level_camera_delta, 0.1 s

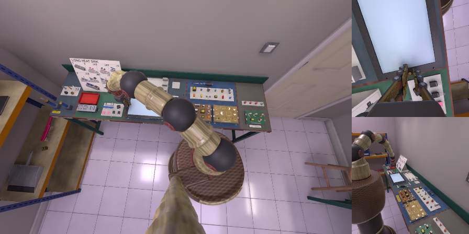R -402 1014 501, 0 100 0, -26 0 -97, 15. Base. Camera 1053, 1 93 36, 100 -1 0

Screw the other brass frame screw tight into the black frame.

R500499504500451500508 B500500500
